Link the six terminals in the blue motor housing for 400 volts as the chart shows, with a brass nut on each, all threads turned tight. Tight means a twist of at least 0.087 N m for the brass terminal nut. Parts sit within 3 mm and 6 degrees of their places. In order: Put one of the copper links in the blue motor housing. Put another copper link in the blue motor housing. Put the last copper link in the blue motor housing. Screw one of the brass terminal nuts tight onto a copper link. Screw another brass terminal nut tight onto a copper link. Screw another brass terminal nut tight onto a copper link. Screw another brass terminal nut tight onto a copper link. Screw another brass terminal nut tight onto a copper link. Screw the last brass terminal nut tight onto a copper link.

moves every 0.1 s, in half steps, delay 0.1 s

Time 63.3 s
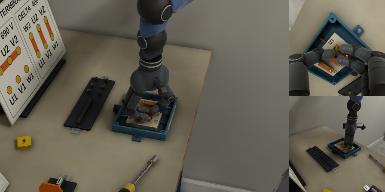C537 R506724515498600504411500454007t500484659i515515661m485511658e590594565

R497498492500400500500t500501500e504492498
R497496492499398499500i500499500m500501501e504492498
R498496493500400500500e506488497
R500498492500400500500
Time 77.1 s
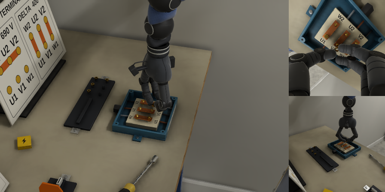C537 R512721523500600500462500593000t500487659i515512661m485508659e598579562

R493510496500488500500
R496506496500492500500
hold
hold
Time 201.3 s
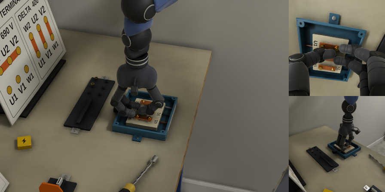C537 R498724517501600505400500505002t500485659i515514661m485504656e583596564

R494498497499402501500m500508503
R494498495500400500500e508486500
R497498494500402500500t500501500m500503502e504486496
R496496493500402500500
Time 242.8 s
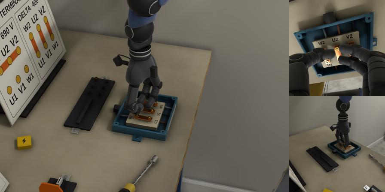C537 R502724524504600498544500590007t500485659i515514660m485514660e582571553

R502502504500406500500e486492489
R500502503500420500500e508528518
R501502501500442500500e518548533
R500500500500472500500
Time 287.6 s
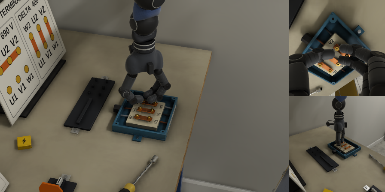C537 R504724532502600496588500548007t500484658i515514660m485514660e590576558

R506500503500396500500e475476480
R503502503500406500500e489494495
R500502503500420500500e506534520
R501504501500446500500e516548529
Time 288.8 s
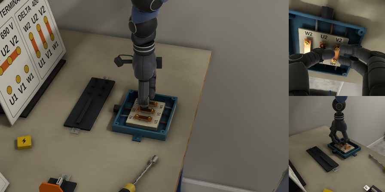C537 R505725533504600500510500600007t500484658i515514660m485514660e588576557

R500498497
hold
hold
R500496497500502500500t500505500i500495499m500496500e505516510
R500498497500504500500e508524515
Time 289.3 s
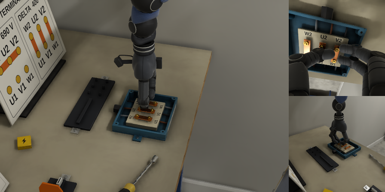C537 R505725533504600500510500600007t500484658i515514660m485513660e588576557

R500498497500508500500t500505500i500495500m500496500e507522512
R500498497500512500500t500499500i500499500m500496501
R500498494500534500500t500505497i500496498m500497499
R498498493500558500500t500505496i500496497m500497498
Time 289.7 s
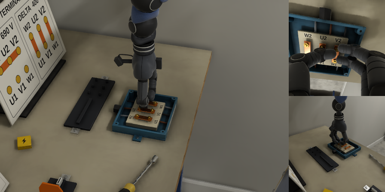C537 R505725533504600499518500598000t500487659i515511661m485509660e589579559

R498498493500580500500t500504497i500496498m500499498
R497496494501594499500t500503498e512528517
R496496493501600499500
R493496493503600500500i500498499m500501501e512528514
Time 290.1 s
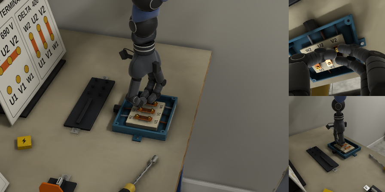C537 R504725532503600496570500572000t500488659i515510660m485507658e592584562

R494496495503600500500e515530514
R493496496503600500500e516528515
R494496497500602500500e515530514
R493496499500602500500
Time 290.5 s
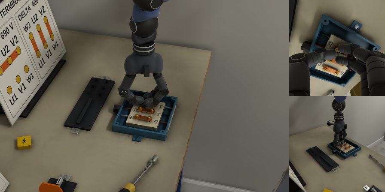C537 R503726531500600496600500507000t500489659i515511660m485508659e595590565

R494496500500600500500
R494496500501600501500e512526511
R494498500501600501500
R494498500501602501500
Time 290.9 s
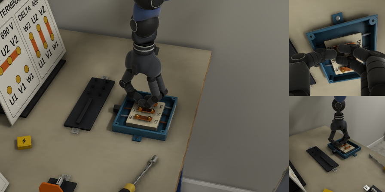C537 R502725532498600497580500440000t500489659i515511661m485508659e597595567

R496498502501602501500e509524508
R497498503500600500500
R499496501500602500500e502518504
R500496503503600500500
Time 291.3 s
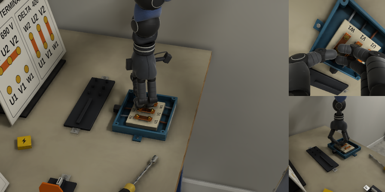C537 R501726533496600499519499402000t500489659i515511660m485508659e599599569

R500496503503602500500
R501496501500602500500e497520503
R503496503500602500500
R503498503501602499500
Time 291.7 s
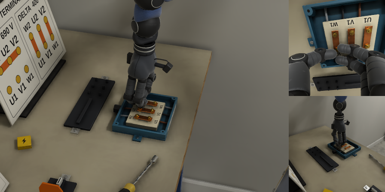C537 R501725534496600501449499414000t500488660i515510661m485508659e599603570

R504498501504600498500e490516502
R504496498503600500500
R504496498503602500500e492512500
R504498498500600500500
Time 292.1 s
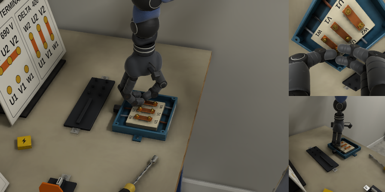C537 R502726535498600504405500469000t500488659i515510660m485508659e598606570

R506496497500602500500e496514502
R506496497500602500500
R504496496501592499500e490490496
R504498493501578499500e484462488
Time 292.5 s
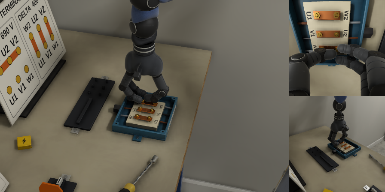C537 R504726535502600504409500540000t500488659i515510661m485508659e598608571

R503498494501552501500e493468490
R501496496501524501500
R500496497
hold
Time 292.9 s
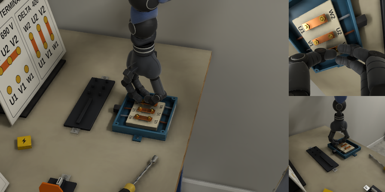C537 R504726535503600503425500566000t500488659i515510660m485508659e595603569

Ri500497498
Rt500501499i500499499
R500494497t500499500i500501500
R499492499500478500500t500498500i500502500m500502500
R497488500500442500500t500497500i500503500m500504500
R494488500500414500500t500497500i500504500e507482498
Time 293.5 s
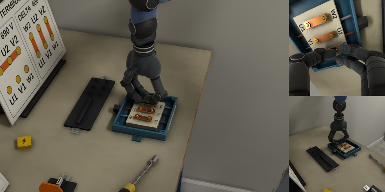C537 R504725535503600504418500558001t500487659i515511661m485508659e595602569

R494490500500404500500i500502500e506480497
R496496499500402500500i500501500m500503501e503488497
R496498496500402500500
R496498496500402500500e503488497
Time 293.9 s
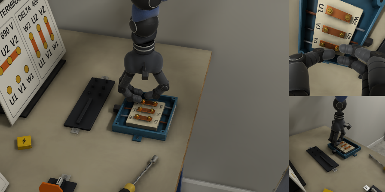C537 R503724535500600505400500492006t500485659i515514660m485512659e596599568

R496498496500404500500
R494496495500400500500e507486498
R496498493499402499500e504490498
R498496493499402499500m500501500e503486497
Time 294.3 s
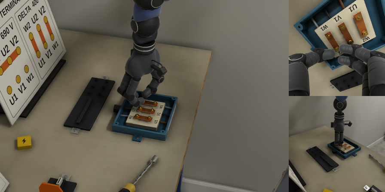C537 R502724535497600503430500429007t500484659i515514660m485513660e597595567

R497496492500402500500
R500496492500402500500e501486496
R500498492499402501500
R500496492499400501500e504484496
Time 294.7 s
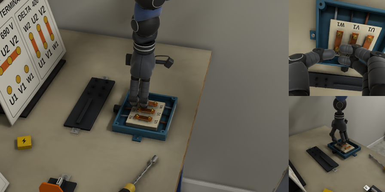C537 R501724533496600501493500400007t500484659i515514660m485514660e597592566

R501496493500402500500
R503496491500404500500e491482492
R504498493500404500500e491486492
R505496494500402500500e494482492
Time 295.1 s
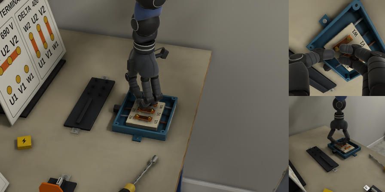C537 R501724532496600497559500420007t500484659i515514660m485514660e596588565

R505498494500400500500e490480490
R505498494500398500500e487478488
R507498496500398500500e485478486
R506496497500398500500e485476486
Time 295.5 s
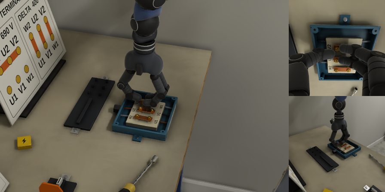C537 R502724531499600496598500480007t500484659i515514660m485514660e594583562

R507496498499398499500
R506496500499398499500e478476482
R504496501500398500500
R506496503500398500500e481472479
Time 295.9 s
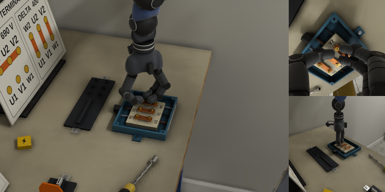C537 R504724532502600496586500551007t500484659i515514660m485514660e590577558

R506498503499398501500
R504498501500398500500e477472478
R503500503500398500500
R502500504500404500500e483488486
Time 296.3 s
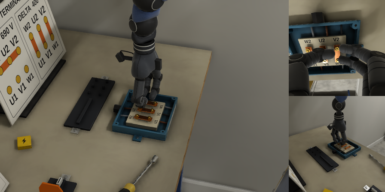C537 R505724533504600499530500595007t500484659i515514660m485514660e586571554

R500504503500416500500e503526514
R501504501500440500500e515548531
R501502501500468500500
hold
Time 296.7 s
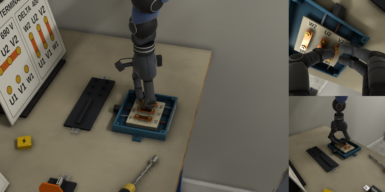C537 R505726534504600501477500597007t500484659i515514660m485514660e586573555

hold
hold
hold
R500498497500502500500t500505500i500495500m500495500e506518511
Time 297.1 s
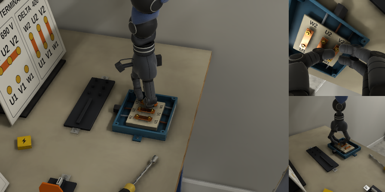C537 R505726534504600501475500597007t500484659i515514660m485514660e586574555

R498498496500504500500e509528517
R498498496500506500500t500505500i500495500m500495500e512530519
R500498497500512500500t500500499i500499499m500499500e512534519
R500498494500530500500t500503497i500497498m500499499e515544525
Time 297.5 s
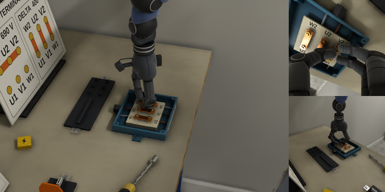C537 R505725534504600501479500598000t500488660i515511661m485509660e588577558

R500498494500550500500
R500498492500572500500t500504498i500496498m500498499
R500496492501590499500
R497496492501600499500e513530515
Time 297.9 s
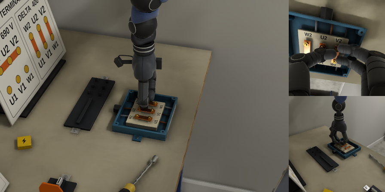C537 R505726533504600499520500598000t500488659i515511660m485508659e591584562

R496498493501602499500e512530514
R496498493503602500500e510530512
R494498495503600500500e512530514
R494498495501602499500e512530514
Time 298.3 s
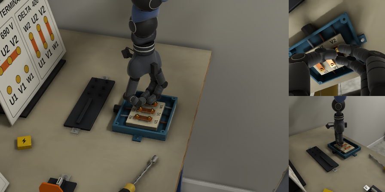C537 R504726532502600496580500560000t500489659i515511660m485507658e594590565

R493498496500602500500e513530512
R493498496501602501500e516530512
R494496497501600501500e514526511
R494496497500600500500
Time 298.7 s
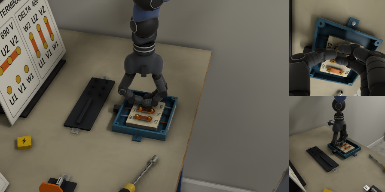C537 R503726531499600496600501491000t500489659i515511660m485507659e597595567

R494498500500602500500
R494498500500604500500e510528510
R494500500501602501500
R496498502501602501500
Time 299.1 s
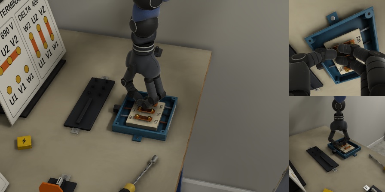C537 R501726532498600497568499427000t500489659i515511660m485507659e598600569

R497498503501600501500e507522507
R499498501501602501500
R500498503501602501500e504516504
R500498503501602501500
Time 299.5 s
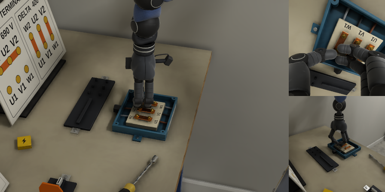C537 R501726533496600500502500400000t500488659i515510660m485507659e599604570

R501498501503602500500
R501498501500600500500e497518503
R503500503501600499500
R504500501504600498500
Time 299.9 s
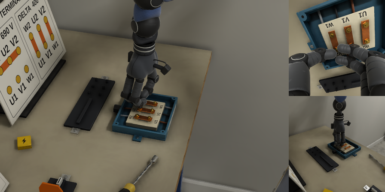C537 R501726534496600501436499424000t500488659i515510660m485507659e600607571

R504498498504600498500e493512502
R506498497503596500500
R506498497500596500500e491484495
R505498494500594500500e488472492
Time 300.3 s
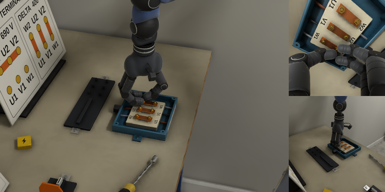C537 R503726535499600504401500483000t500488659i515510660m485507659e598609571

R504496493501586499500e481452485
R504498493501574499500e483460486
R501498493500558500500e493478493
R501498493501544501500
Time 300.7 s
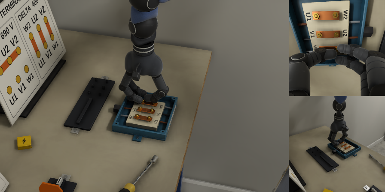C537 R504726535503600504408501540000t500489659i515510661m485507659e595601568

R500498494501528501500
hold
hold
hold
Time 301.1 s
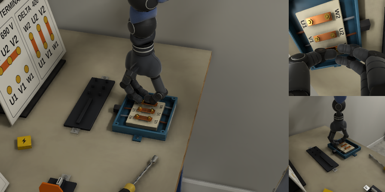C537 R504726535504600503416501555000t500489659i515510661m485507659e594600568

Rt500501499i500499499
R497496494500496503500t500499500i500501500
R497492497500470503500t500498500i500502500m500502500
R497488497500438503500t500497500i500503500m500504500
R496488499501414501500t500496499i500504499m500505500e506482497
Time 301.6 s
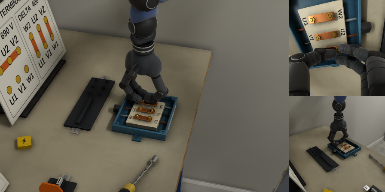C537 R504725535503600503410501543000t500487660i515512661m485508659e595600568

R493488496501402501500e504478496
R493492496501396501500e500482494
R494498497500398500500m500502501e508488500
R494502497500400500500i500499500
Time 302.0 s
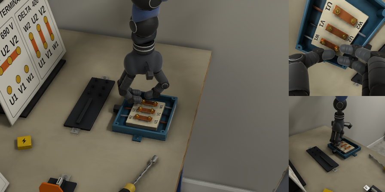C537 R502724535499600504403500474007t500484659i515515660m485512659e595596567

R497504494500404500500t500501500i500499500e506494500
R497504494500416500500
R497502494500436500500e501494499
R498502496500466500500
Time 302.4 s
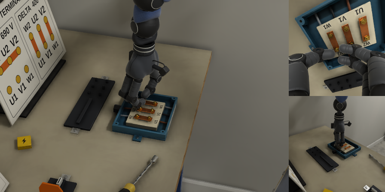C537 R501725534497600503438500421007t500484659i515514660m485513659e596594567

R501500496500488500500
hold
Ri500501501
Rt500504500i500497501m500497501
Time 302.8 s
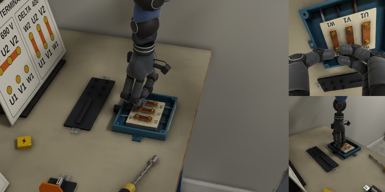C537 R501725534496600502447500415006t500485659i515513659m485513659e596593566

R503500497500502500500t500505500i500496501m500496501
R503502497500506500500t500505500m500495501
R503502497500508500500t500500499i500499500m500498500
R503502497501512499500t500505496i500495497m500497497
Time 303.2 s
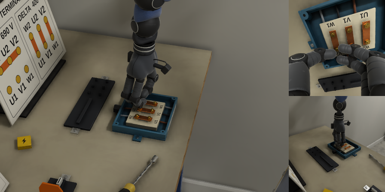C537 R501725534496600502445499417001t500487660i515512661m485510661e597593567

R503502497503526500500t500511492i500490494m500493495
R504502498503542500500t500515490i500487492m500490493
R504500498500554500500e496510502
R503500497500556500500t500515490i500485492m500495497
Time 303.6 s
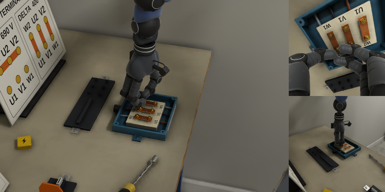C537 R502725535497600503429500430000t500488659i515513660m485502655e597595567

R503500497501546499500m500497499
R501500496501536499500
R501500496500522500500
hold
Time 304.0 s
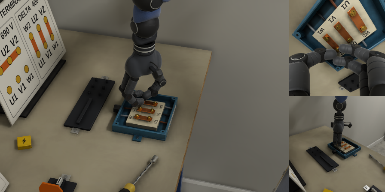C537 R502725535498600504412500453000t500488659i515513661m485501655e596595567

hold
R498496496497502497500t500511493i500488494
R498488496493502496500t500504498i500496498m500499500
R501470493t500499500i500501500m500501500
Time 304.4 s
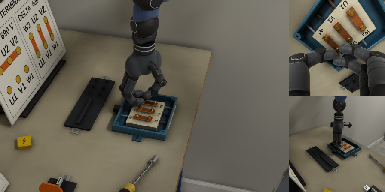C537 R502725535499600502411500454000t500488659i515513661m485501656e596596567

R502448489t500498500i500503500m500502500
R506426481503496503500t500494500i500507500m500510501e521460492
R512412476507490507500t500487500i500514500m500519503e534450490
R519402465510482512500t500480500i500518500m500520503e548446490
